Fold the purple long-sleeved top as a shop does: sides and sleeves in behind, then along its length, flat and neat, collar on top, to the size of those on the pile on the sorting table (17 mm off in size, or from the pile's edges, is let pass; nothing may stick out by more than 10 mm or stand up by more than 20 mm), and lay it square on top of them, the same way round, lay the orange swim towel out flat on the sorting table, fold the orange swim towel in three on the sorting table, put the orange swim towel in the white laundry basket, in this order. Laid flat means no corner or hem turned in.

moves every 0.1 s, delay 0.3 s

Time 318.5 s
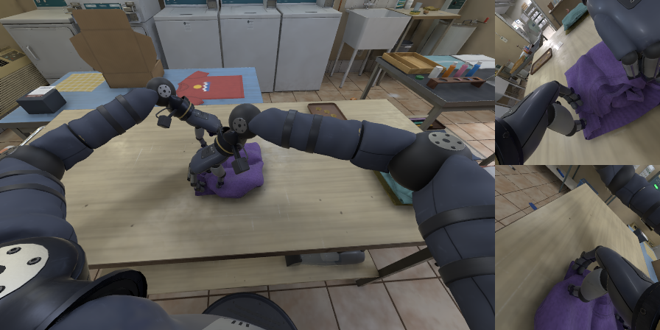C548 R475604329500600500400500492028t515525624i524569625m506569626r490540566l479539559e571551301 L473605369504600500400504492024t515473625i524434626m506433625r490460566l478461559e394569313 E518548

R503500500i500495500m500494500 L502501500t500495500i500507499m500505500
R503500500t500506500i500494500m500494500 L502501500t500495500i500507500m500505500
R503500500t500506499i500494500m500493499 L503501500t500495500i500507500m500505500
R503500500t500507499i500494500m500493499 L503501500t500495500i500507500m500505500
R504500501t500507500i500494500m500493499 L503501500t500494500i500507498m500505500
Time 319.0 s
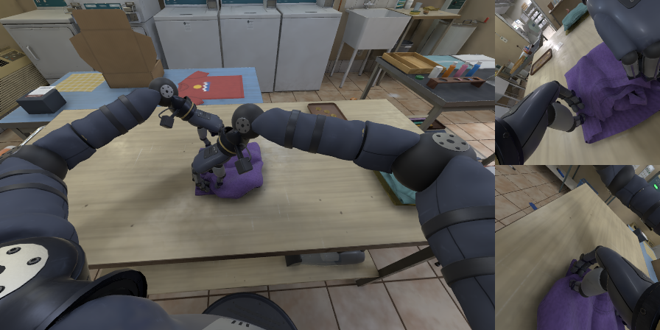C548 R477604329500600500400500492011t515534625i524560626m506559626r490540566l479539559e573552301 L475605369504600500400504492008t515464625i524442626m506441625r490460566l478461559e394569314 E518548

R504500501i499494499m500494499 L503501500t500493499m500506499
Rt500508499i499493499m500493499 Lt500495499m500506499
Rt500509497i499495498m500494497 Lt501492498i499503499m500503499
Rt501518493i498492497m499490494r500501498l500500498 Lt502483494i497507497m499506496r500500498l501500498
Rt502527489i496488495m498486492r500500497l501500497 Lt503475490i496510496m498510494r500500497
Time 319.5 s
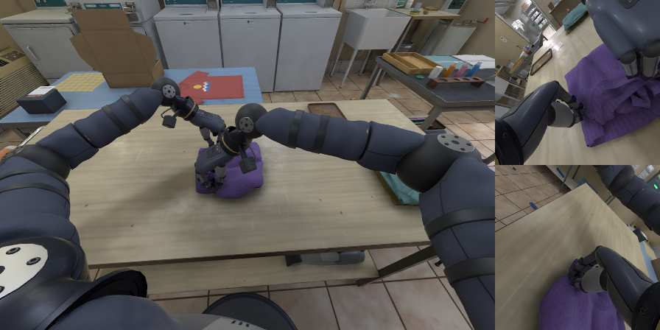C548 R479604329500600500400500492000t515538626i524553626m507554627r490540566l479539559e574552300 L476605369504600500400504491000t514462626i525451625m507447626r490460566l478461559e395569315 E518548

Rt502528489i496488495r500500497 L501501500t504472488i496511495m498511493l501500497
Rr500500497l501501497 Lt504473489m499511494r500500497
Rr500500497 Lr500500497l501500498
Rr500500497l500500498 Lr500500497l500500498
Rr500500497l500500498 Lr500500497l500500498
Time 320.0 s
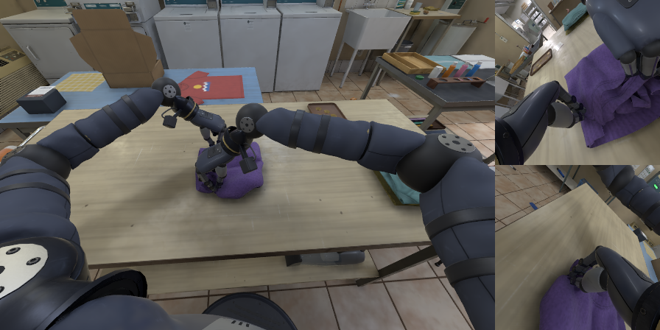C548 R479604329500600500400500492000t515540625i524550626m507552626r490540563l479539557e574552300 L476605369504600500400504492000t513461625i525453625m505449625r490460564l479461557e396569315 E518548

Rl500500498 Ll500500498
Rr500501497l500501498 Lr500499497l500499498
Rl500501498 L500500500l500499498
R500497500 L500497500500500499500
R500493500500500499500r499501499l500501499 L500494500r500499499l500499499
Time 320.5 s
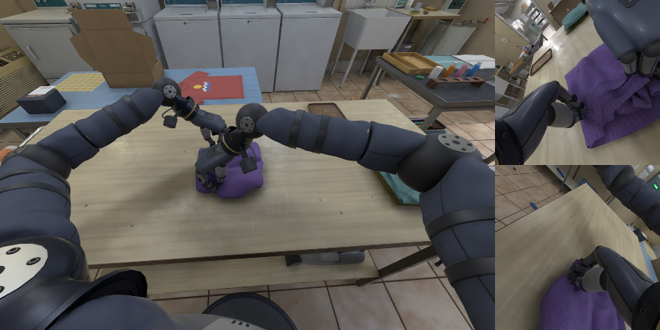C548 R479604329500600500400500492000t515540625i524550626m506552627r490540559l479540554e574552300 L476605369504600500400504492000t514460625i526453625m505449625r490460560l479461554e396569315 E518548

R500490499500500498500 L500490500501500498500l500499499
R499488499500500498500r499501499 L500487500501500497500r499499499
R499486500500500498500r500502499 L499486499500500497500r499499499l500499499
R500486500500500498500e497488500 L499486499500500497500
R500489500500500498500e496487500 L500489500500500497500r500498499
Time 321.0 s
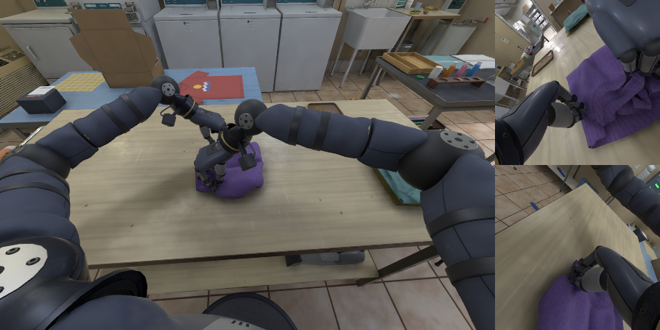C548 R479602329501600500400501492000t515540625i524550626m506552627r490541557l478541551e574550300 L476604369505600500400505492000t514460625i526453625m505449625r490459557l478459552e395569315 E518548

R500493500e497491500 L500492500
R500496500e499497500
hold
hold
hold
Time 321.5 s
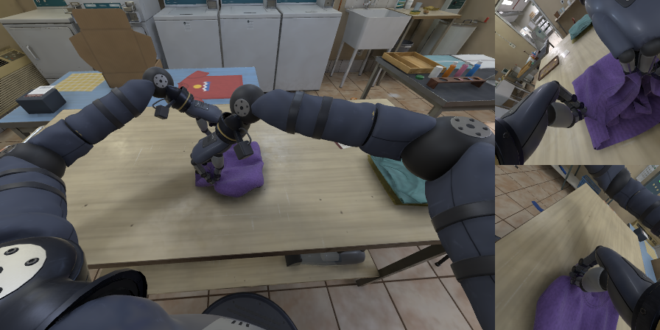C548 R479595329505600500400505492000t515540625i524550626m506552627r490543556l478542551e572544301 L476596369510599501401510492000t514459625i526453625m505449625r490457556l478458551e394567314 E518548

hold
R500505500
R500511499
R500513499
R500512500
R500508500
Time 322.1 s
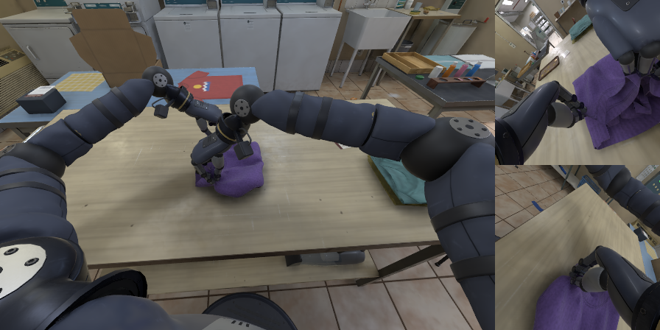C548 R479597329505600500400505492000t515540625i524550626m506552627r490543556l478542551e572545301 L476596369510599501401510492000t514459625i526453625m505449625r490457556l478458551e394567314 E518548

hold
hold
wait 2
R499500500t502522491i497491496m499489494r500500501
R498500500t501507496i499502499m500501497r500499502l501498502
R497500499t500490499i501515500m500513499r500499505l500499504
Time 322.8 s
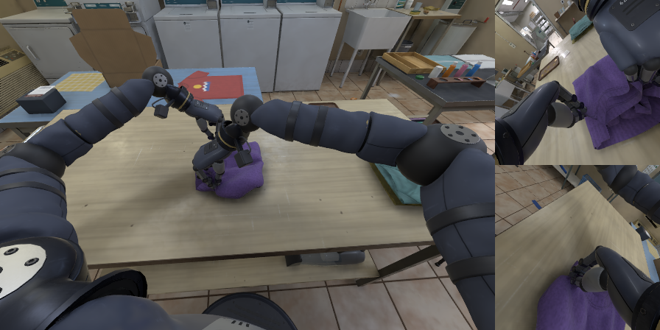C548 R479601329505600500400505492000t515540625i524550626m506552627r490543556l478542551e572548301 L476596369510599501401510492000t514459625i526453625m505449625r490457556l478458551e394567314 E518548

R497499499t500484499i501518500m499517499r500498505l500498505
R497499500t500481500i500517500m499517500r500499504
R497500500t500490500i499508500m500508500l500500502
R497500500m500502500r500500502l501500502
R497500499m500499500r500500502
